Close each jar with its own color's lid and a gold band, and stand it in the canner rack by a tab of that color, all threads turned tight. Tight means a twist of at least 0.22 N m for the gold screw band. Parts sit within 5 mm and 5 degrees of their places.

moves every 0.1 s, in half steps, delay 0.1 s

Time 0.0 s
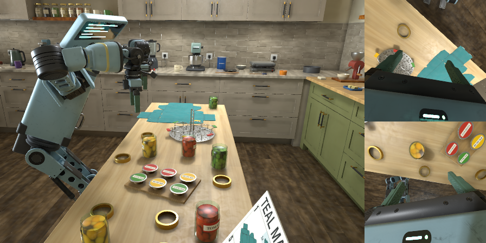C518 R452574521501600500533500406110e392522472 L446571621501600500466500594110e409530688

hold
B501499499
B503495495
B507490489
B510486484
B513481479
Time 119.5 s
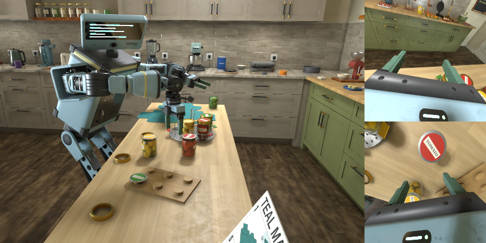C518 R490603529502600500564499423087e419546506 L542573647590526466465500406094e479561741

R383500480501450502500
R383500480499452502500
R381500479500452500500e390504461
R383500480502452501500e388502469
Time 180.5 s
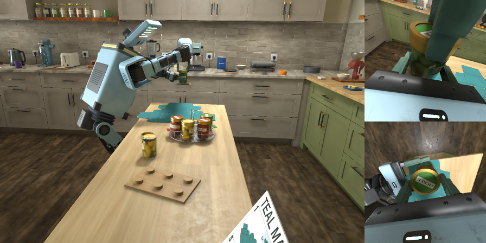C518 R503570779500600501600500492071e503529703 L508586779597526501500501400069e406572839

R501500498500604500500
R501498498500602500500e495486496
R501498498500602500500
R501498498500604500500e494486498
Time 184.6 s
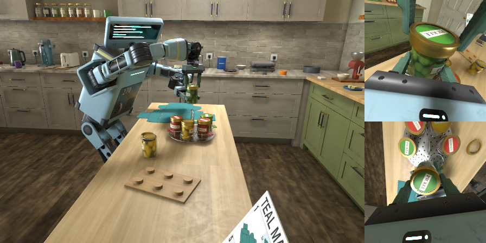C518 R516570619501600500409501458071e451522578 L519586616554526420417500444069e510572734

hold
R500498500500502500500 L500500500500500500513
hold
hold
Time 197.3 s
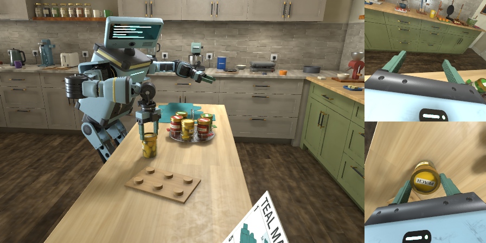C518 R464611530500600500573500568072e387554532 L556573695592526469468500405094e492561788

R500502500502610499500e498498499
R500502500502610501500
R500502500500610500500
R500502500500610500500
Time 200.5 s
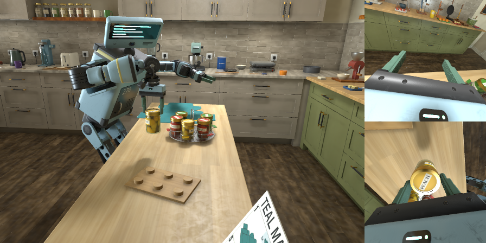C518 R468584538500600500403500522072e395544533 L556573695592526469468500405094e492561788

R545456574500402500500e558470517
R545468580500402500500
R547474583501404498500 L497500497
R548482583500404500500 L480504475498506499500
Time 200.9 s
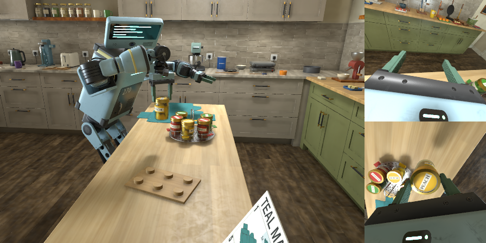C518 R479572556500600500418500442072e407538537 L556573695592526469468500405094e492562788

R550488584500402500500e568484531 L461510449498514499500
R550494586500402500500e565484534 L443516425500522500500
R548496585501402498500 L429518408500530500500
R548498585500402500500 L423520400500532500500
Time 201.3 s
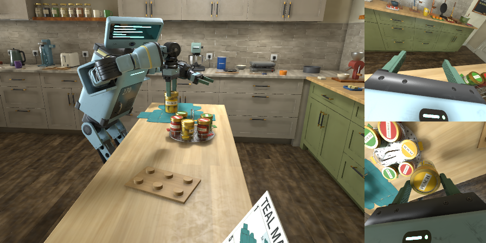C518 R490570575501600500479500402072e422535544 L549575685588525460459500409094e495563784

R548498583500404500500 L421520400500532500500
R550500586500404500500e566496551 L419522399499532502500e533512439
R548498585501404498500e565492557 L421520400500532500500
R548498585499402498500e563500560 L421518400500532500500
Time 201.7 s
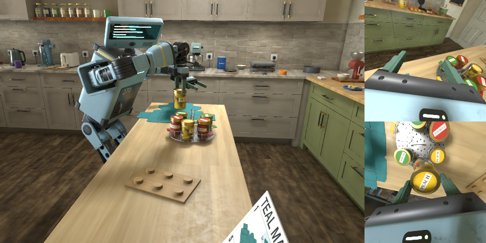C518 R499570591500600500543500410072e437535554 L534579665578526443441500419094e502567771

R548498583498402499500e562502566 L421520401500530500500
R546498578500410500500e554498566 L426520403500528500500
R540496570501422498500e544496561 L439516405500524500500
R529498550501444498500 L469512414500514500500
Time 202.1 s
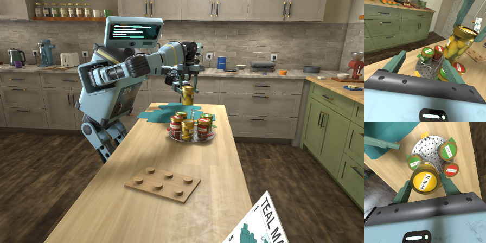C518 R510570610500600500593500462072e451535568 L517583643563526426424500435094e508571754

R518498530500466500500 L503506428
R508498515 L525504436
R501498504500496500500 L535500444
L532498455
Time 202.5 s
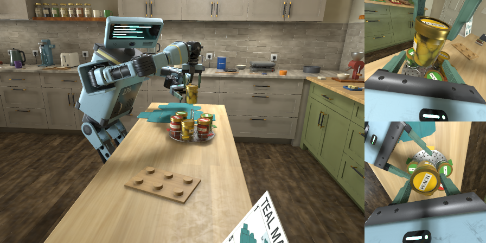C518 R516570620500600500600500498072e456535576 L514586623556526421419500442094e510573739

L521498471
L510500486
L503500497
hold
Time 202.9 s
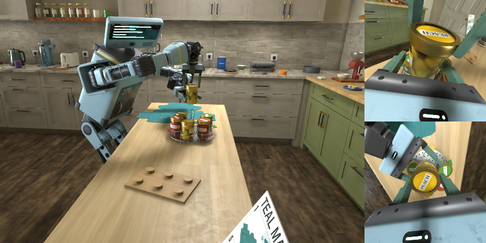C518 R515570620501600501600499499072e455535576 L519586616556526421419500442094e510572733

hold
hold
L500500500500500500470
hold
hold
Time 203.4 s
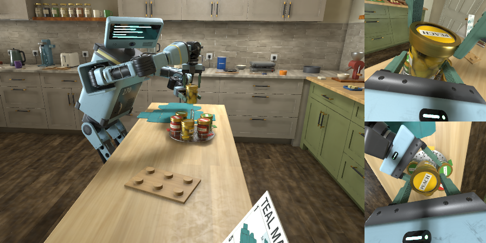C518 R515570620501600500600499499072e455535576 L519586616556526421418500442081e510572733

L499500502
hold
hold
R500498500500514500500
R500498500500538500500
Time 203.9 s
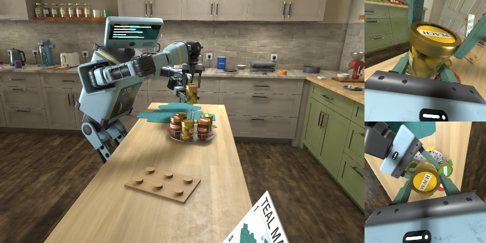C518 R515570620500600501600500498072e455535576 L519586616556526421418500442069e510572733

R502498501500564500500
R502498501500588500500e496488501 L500498500
R501498498498602499500
R501496498499606498500
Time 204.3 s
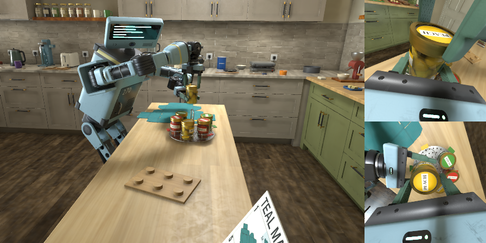C518 R516570620500600501584500446072e455534576 L519586616556526421418500442069e510572733

R501498498500606500500e498488501
R501498498500606500500
R500498500498606499500
R500500500500606500500e496488501
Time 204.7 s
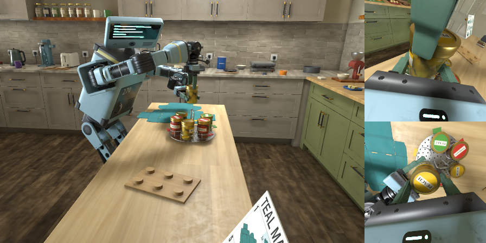C518 R516570620501600501529500404072e455532576 L519586616556526421418500442069e510572733

R500498500500606500500
R498498499500606500500
R498498499500606500500e494484500
R501500498500606500500
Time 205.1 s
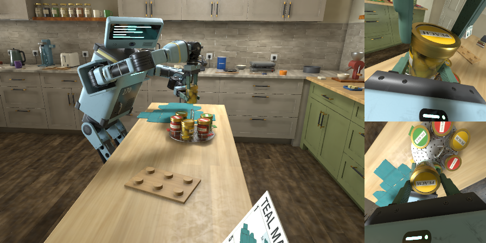C518 R516570619501600501442501418072e454530576 L519586616556526421418500442069e510572733

R501498498500606500500
R498500499499608502500e493486502
R498498499498592499500
R498498499498562499500
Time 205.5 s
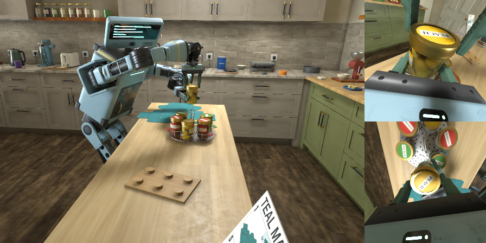C518 R516570619501600501401501484072e453527576 L519586616556526421418499442069e510572733

R500498500499536502500
hold
hold
hold
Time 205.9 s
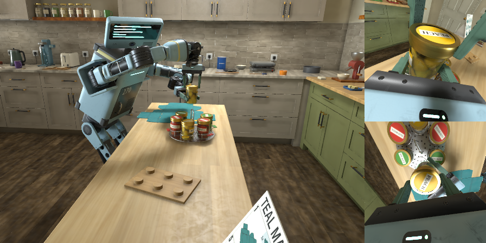C518 R516570619500600500400500505072e453526577 L519586616554526420417500444069e510572734

hold
hold
L501500502500496500513
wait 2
L498500499
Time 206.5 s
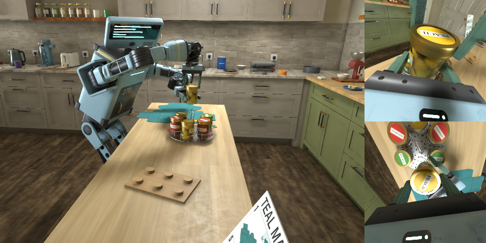C518 R516570619500600500400500506072e453526577 L519586616555526421418500443081e510572734

R500496500501500498500 L490500512500500500512
L475500534500500500500
R504486501500488500500 L463500556
R512464501500466500500 L457500569
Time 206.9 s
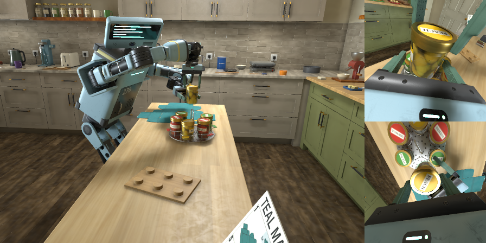C518 R516570619501600500400501507072e452526576 L516586619556526421418500442094e510573736

R531466501500446500500e515492534 L475496578500496500500
R551492498500430500500e526508545 L509490584500492500500
R551528498500422500500e529528536 L542486590500484500500
R532556499500418500500e521538513 L566484595500476500500
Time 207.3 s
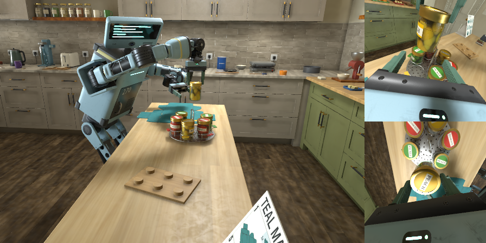C518 R522566619501600501405501469072e456526583 L512585636558526423420500440094e508573750

R515560498498428499500e513534500 L576480595500472500500
R502548499498452499500e505528491 L578480596500470500500
R500522500500476500500e500512494 L578478596500470500500
L577482598502468501500
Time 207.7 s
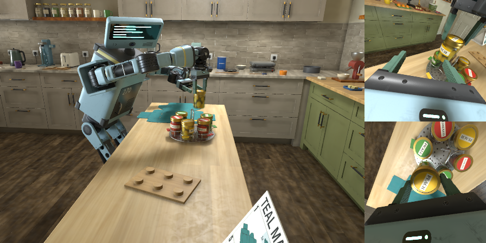C518 R527578619501600500432500427072e459534584 L527581657572526436434499425094e503568768

R499500502500498500500 L577482598502468501500
L577478598501470498500
L572482594501472498500
L564484586500474500500
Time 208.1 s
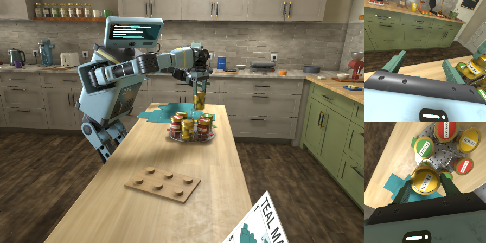C518 R527579619501600500435500424072e459534584 L544576679585526454453500412094e496564781

L551488567500478500500e482484526
L535490544500486500500
L518494524500494500500
hold
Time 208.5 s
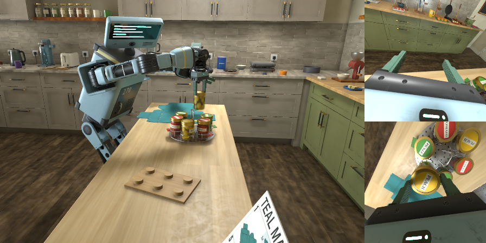C518 R527579619501600500435500424072e459534584 L556573694591526468467500406094e492561788

hold
hold
hold
R489510507
R481526513
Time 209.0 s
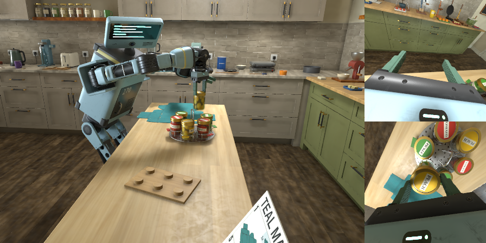C518 R527579619501600500435500424072e459534584 L556573695591526469468500405094e491561788

R481548513502500501500
R484562512
R490572505
R497572503e502532492
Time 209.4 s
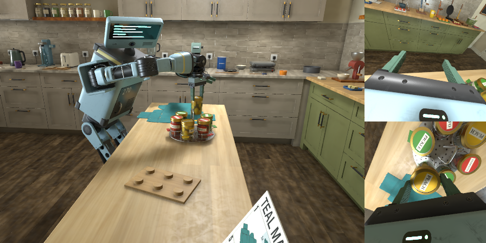C518 R523589622501600501435501424072e459539580 L556573695591526469468500405094e491561788

R500568500e500526494
R498556499
R498542499
R500526500
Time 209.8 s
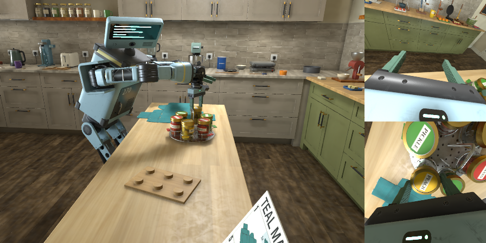C518 R523604622501600501435501424072e459546578 L556573695591526469468500405094e491562788

R499516502
R499512502
hold
hold
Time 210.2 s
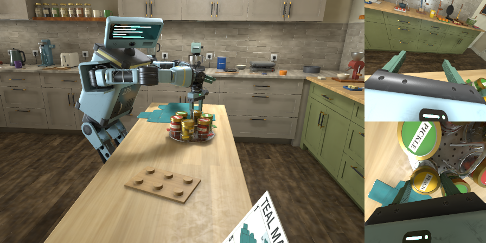C518 R523610622501600501435501424072e460549578 L556573695591526469468500405094e491562788

hold
R500500500501500498510
R500500500501500498509
hold
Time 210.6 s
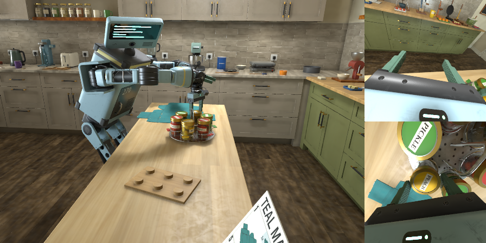C518 R523610622502600501435501424082e460549578 L556573695591526469468500405094e491562788

hold
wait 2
R498478499
R501452498499500502500
R501424498
